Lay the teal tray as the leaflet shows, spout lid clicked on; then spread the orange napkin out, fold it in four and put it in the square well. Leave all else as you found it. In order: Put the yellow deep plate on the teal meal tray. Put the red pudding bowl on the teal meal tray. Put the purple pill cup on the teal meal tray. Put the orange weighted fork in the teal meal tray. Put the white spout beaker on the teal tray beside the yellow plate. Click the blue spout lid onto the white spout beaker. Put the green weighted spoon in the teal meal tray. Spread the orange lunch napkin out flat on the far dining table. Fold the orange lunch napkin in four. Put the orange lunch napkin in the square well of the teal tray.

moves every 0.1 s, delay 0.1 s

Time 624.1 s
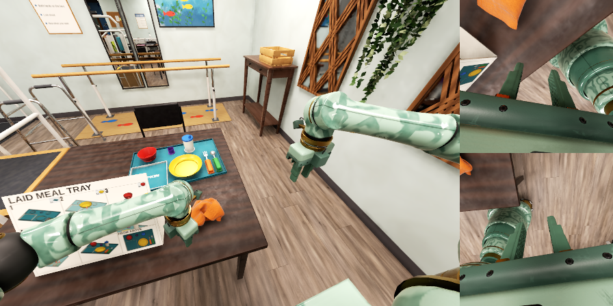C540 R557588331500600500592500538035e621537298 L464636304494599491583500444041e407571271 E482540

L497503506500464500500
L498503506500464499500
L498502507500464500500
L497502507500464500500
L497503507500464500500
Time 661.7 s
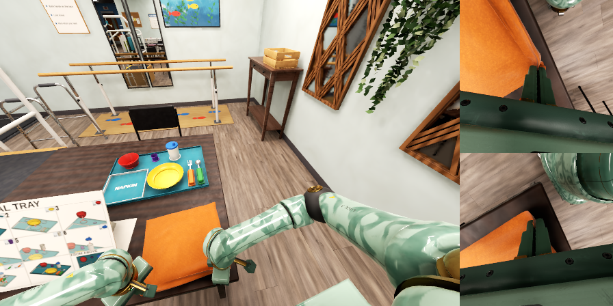C540 R497660288500600500493500400002e565589308 L433662275500600500458500409002e381577233 E482540

R502500495500500500528 L501500495500475500528
R502500493 L501499493500484500500
R502498491500500500538 L502498491500494500529
R501491491 L502492491
R501484494500500500504 L502484494500500500504
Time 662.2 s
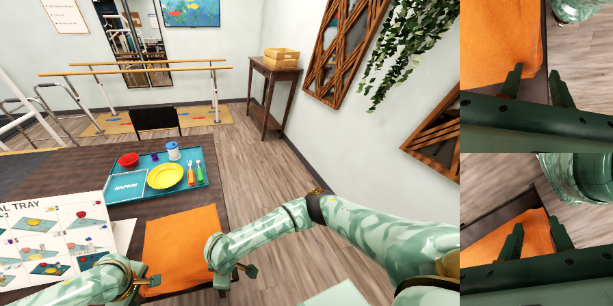C540 R498660285500600500493500400042e565589307 L433661272500600500486500401042e381577230 E482540

R500475500 L501475499
R499470507500499500500 L499470505e492484504
R496475521500497500500 L495475517500499500500e495485510
R494485534500495499500 L491485528500498500500
R492493541499494499500 L490492534500497500500
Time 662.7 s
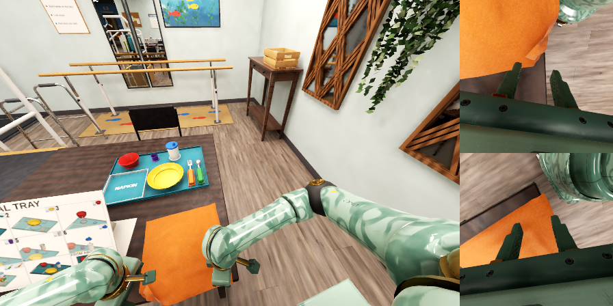C540 R497648289500600500496500400046e565582313 L432650275500600500487500401046e378572234 E482540

R491495542499494500500 L490494536500497500500
R492495542500494501500 L489495535500497500500
R493495542501494501500 L489494535500497500500
R494496537500494500500 L491495531500497500500
R494496530500495500500 L493496525
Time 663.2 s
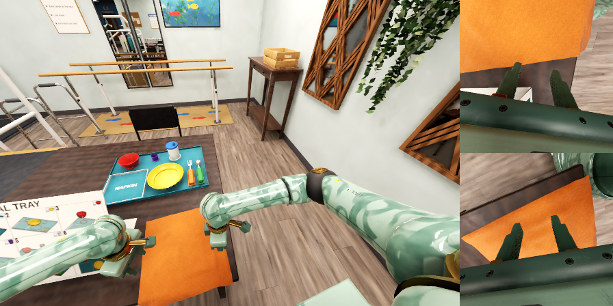C540 R493646311500600500507500400046e564577316 L427647294500600500493500400046e381570243 E482540

R497497517 L496498514501499500500
hold
R500500500 L500499500
hold
hold
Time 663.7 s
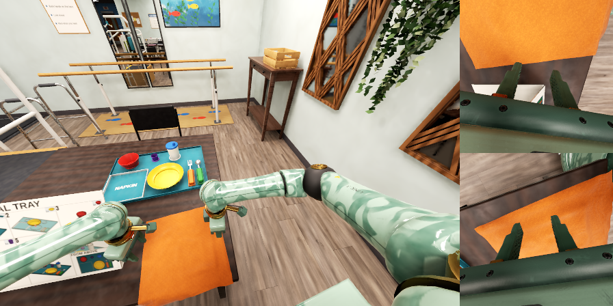C540 R492645317500600500510500401046e563576317 L425646299500600500494500400046e382570244 E482540

hold
hold
R496506508500507500500 L500506509
R492512518500514500500 L500513520
R488518527500520500500 L500518530499499500500
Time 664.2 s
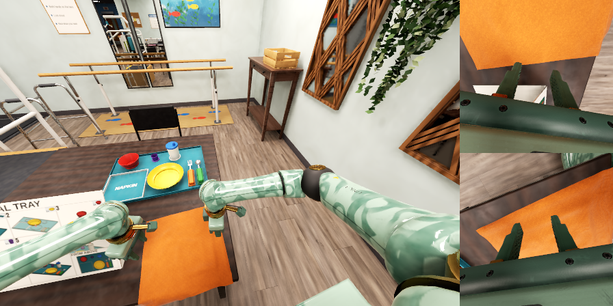C540 R490647321500600499501499400046e561577317 L425649303500600500494500400046e384572247 E482540

R486521531501524500500 L500520534
R485522531501525500500 L501521535
R486521528501523500500 L501521532
R490519521501516500500 L500519523
R495517513501509500500 L500517514
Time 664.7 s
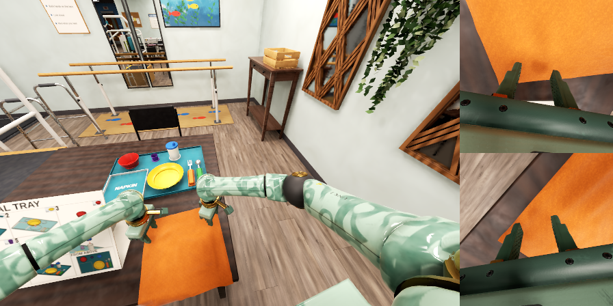C540 R483658335501600499463499407046e548581313 L425660319500600499495499400046e397578258 E482540

R498516506 L499516506
R499515502501501501500 L500515503
R501510505501502501500 L501510508
R502503508500503500500 L501503514
R503503511500503500500 L501502518
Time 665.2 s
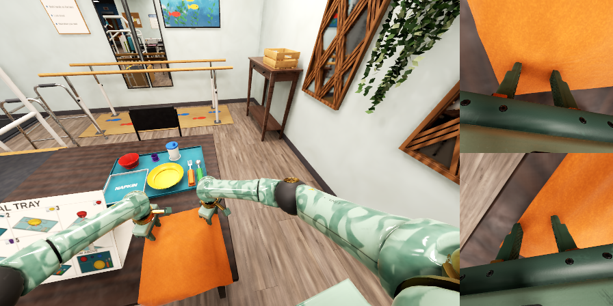C540 R483664339500600500458500409046e544582311 L425665324500600500495500400046e403581262 E482540

R504503512500503500500 L500502519
R505503512500504500500 L501502519
R505503512500504500500 L502502518
R504503511500504500500 L502502518
R504501510500503499500 L501501517
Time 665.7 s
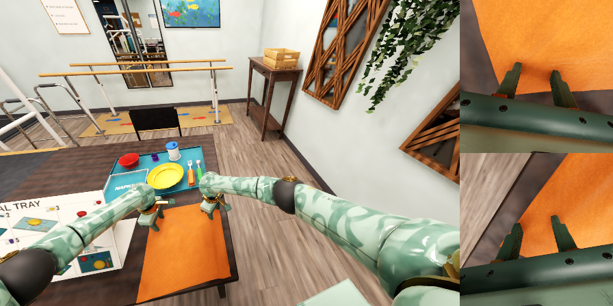C540 R484664345500600500452500412046e543582312 L426665333500600500495500400046e412580269 E482540

R503493506 L500493511
R502484501500498500500 L500483502
R501476493500494500500 L500475492
R504475485500490500500 L499474483e467490486
R507479476499485500500 L498479475500501500500e465491481
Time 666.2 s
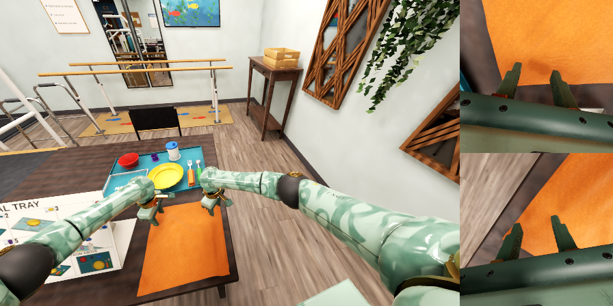C540 R485656343500600500458500409046e549579314 L426657332500600500495500400046e406576268 E482540

R510484470499480500500 L497484468500502500500e465492476
R510486466499478500500 L498487463500503499500
R510486465499478500500 L498487462
R509488470499481500500 L498489468499502500500
R507491477500485500500 L498491475499502500500
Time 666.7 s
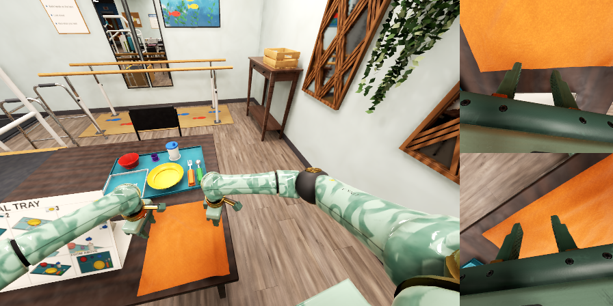C540 R490648327500600500493500400046e561578316 L425650315500600501491501400046e390573255 E482540

R504495487500491500500 L499495485
hold
R501500499
hold
R500501500 L500501500500499500500
